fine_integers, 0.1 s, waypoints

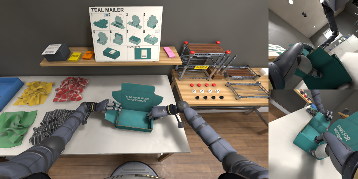R 437 -118 42, 3 29 -96, 4 95 30, 6, tips 16 37 124, 23 58 124, 7 58 124, -10 44 56, -22 42 50. L 455 107 119, -6 -91 -42, 10 41 -91, 89, tips 15 11 123, 24 -93 125, 6 -93 125, -10 -40 66, -22 -39 60. Base. Head 0 50. Camera 125 0 735, 64 0 -77, 0 -100 0
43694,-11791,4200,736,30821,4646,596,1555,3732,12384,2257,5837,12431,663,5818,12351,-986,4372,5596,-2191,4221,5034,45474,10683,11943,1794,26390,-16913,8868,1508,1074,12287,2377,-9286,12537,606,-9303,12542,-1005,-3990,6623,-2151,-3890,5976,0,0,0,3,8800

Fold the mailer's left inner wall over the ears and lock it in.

43549,-11788,3341,844,30963,4649,106,1475,4740,12076,2252,5449,12257,629,5563,12202,-981,4281,5530,-2157,4227,5042,45699,10779,11365,1580,26514,-17213,7411,1506,-151,12554,2381,-9075,12539,608,-9078,12543,-1005,-3990,6323,-2056,-3890,5776,1,0,1,-21,8777
